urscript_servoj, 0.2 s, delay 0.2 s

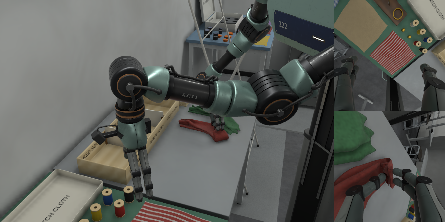R joints -32 39 62 108 -73 -143, 135 -368 41, 8 78 -62, 6 61 79, 14, tips 0 -16 145, 12 15 146, -12 15 146. L joints 45 -17 64 -13 -109 98, 613 96 312, 0 0 -100, 0 -100 0, 126, tips 0 75 145, 12 -74 147, -12 -74 147. Torso joints 940. Base. Camera 733 662 800, -29 -82 -50, -94 34 -1
servoj([-0.5560, 0.6810, 1.0756, 1.8772, -1.2780, -2.4910]) # right
rq_move(227) # right
set_thumb([0.000, -0.016, 0.145]) # right
set_index([0.012, 0.015, 0.146]) # right
set_middle([-0.012, 0.015, 0.146]) # right
servoj([0.7793, -0.2913, 1.1112, -0.2182, -1.9049, 1.7064]) # left
rq_move(0) # left
set_thumb([0.000, 0.075, 0.145]) # left
set_index([0.012, -0.074, 0.147]) # left
set_middle([-0.012, -0.074, 0.147]) # left
set_torso([0.940])
set_base([0.000, 0.000, 0.0000])

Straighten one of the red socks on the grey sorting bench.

servoj([-0.5761, 0.7174, 1.0826, 1.9057, -1.2685, -2.4968]) # right
rq_move(221) # right
set_thumb([0.000, -0.017, 0.145]) # right
set_index([0.012, 0.016, 0.146]) # right
set_middle([-0.012, 0.016, 0.146]) # right
set_base([0.000, 0.000, 0.0001])
